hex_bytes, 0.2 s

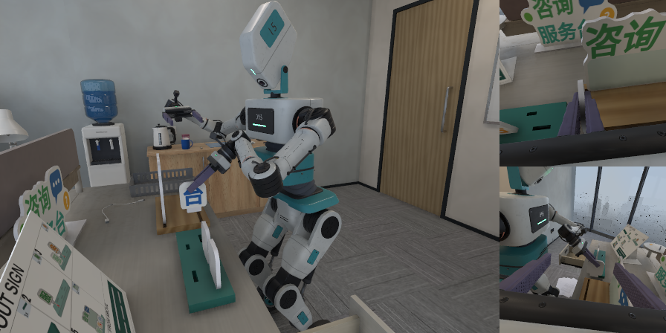R -297 104 1322, 47 24 -85, -88 4 -48, 128. L -225 325 990, -73 64 -26, -33 0 94, 9. Base. Camera 1208, 0 24 97, 100 2 0

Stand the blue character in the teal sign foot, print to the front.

80080080080080080000081173080496880B6CAFFB800800800
